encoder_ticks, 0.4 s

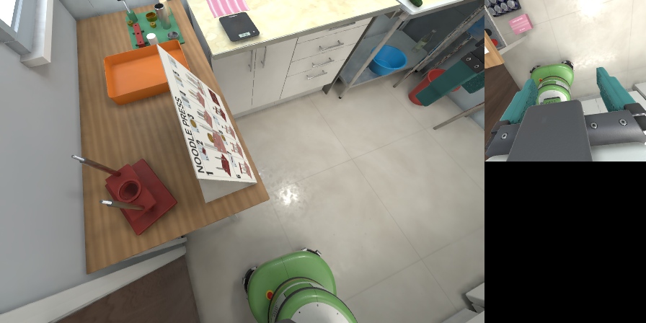R joints 105 100 -77 138 106 -91 35, 602 -259 340, 0 0 -100, 0 -100 0, 94. Torso joints 525. Base. Head -17 69. Camera 496 179 570, 35 -11 -93, -30 -96 0
3237,3182,1171,3615,3254,1009,2441,94,525,0,0,2048,1852,2831

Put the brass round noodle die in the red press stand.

3236,3182,1171,3615,3254,1008,2441,94,525,77,-65,2048,1853,2830
